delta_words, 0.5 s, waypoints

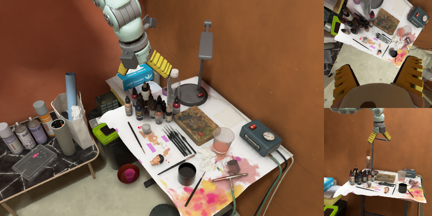R -42 379 531, 22 97 14, 93 -17 -33, 87. Camera 1406, 0 69 72, 100 0 0

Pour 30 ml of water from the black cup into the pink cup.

R right 29 up 7 near 30 tipaway 4 cw 20 tipright 2
